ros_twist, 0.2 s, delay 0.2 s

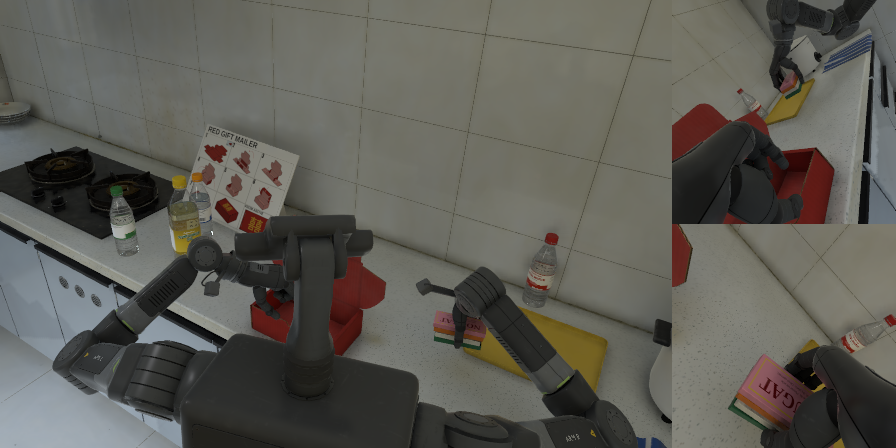R 482 -205 929, 1 -1 -100, 100 1 1, 53, tips 15 12 124, 21 80 125, 4 80 125, -12 80 122, -28 77 109. L 413 172 944, 10 -35 -93, -32 88 -36, 19, tips 15 -23 124, 16 -71 125, 6 -43 75, -10 -40 66, -21 -39 59. Base. Camera -428 -145 1702, 84 21 -51, 27 -96 4

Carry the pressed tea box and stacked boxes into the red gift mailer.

right_twist: {linear: {x: 0.000, y: -0.002, z: -0.001}, angular: {x: 0.01, y: 0.01, z: 0.01}}
right_gripper: {position: 0.038}
right_thumb: {thumb_x: 0.000, thumb_y: 0.000, thumb_z: 0.000}
right_index: {index_x: 0.000, index_y: 0.000, index_z: 0.000}
right_middle: {middle_x: 0.000, middle_y: 0.000, middle_z: 0.000}
right_ring: {ring_x: 0.000, ring_y: 0.000, ring_z: 0.000}
right_little: {little_x: 0.000, little_y: 0.000, little_z: 0.000}
left_twist: {linear: {x: 0.001, y: -0.002, z: 0.000}, angular: {x: 0.00, y: 0.00, z: 0.00}}
left_gripper: {position: 0.019}
left_thumb: {thumb_x: 0.000, thumb_y: 0.000, thumb_z: 0.000}
left_index: {index_x: 0.000, index_y: 0.000, index_z: 0.000}
left_middle: {middle_x: 0.000, middle_y: 0.000, middle_z: 0.000}
left_ring: {ring_x: 0.000, ring_y: 0.000, ring_z: 0.000}
left_little: {little_x: 0.000, little_y: 0.000, little_z: 0.000}
cmd_vel: {linear: {x: 0.000, y: 0.000}, angular: {z: 0.00}}
